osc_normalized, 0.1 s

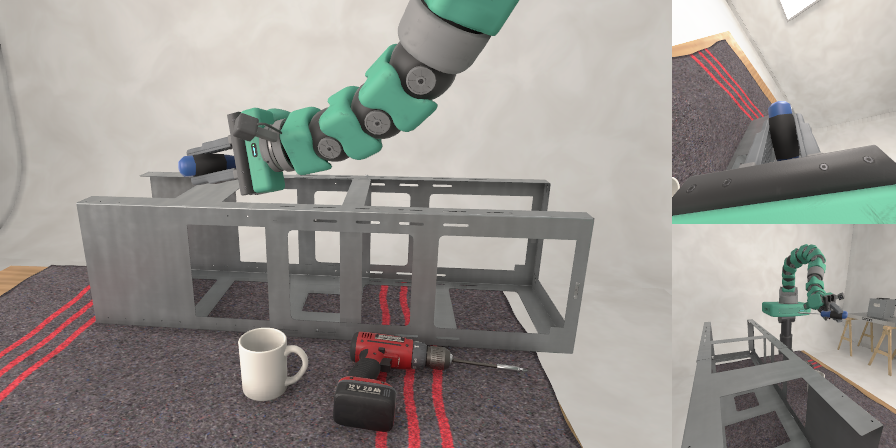R 804 -151 1117, 95 -19 -25, 20 -26 94, 29. Camera 520 536 1257, 12 -95 -30, -99 -12 0

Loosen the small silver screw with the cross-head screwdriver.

[0.023, -0.057, 0.017, 0.062, -0.014, -0.037, 0.56]
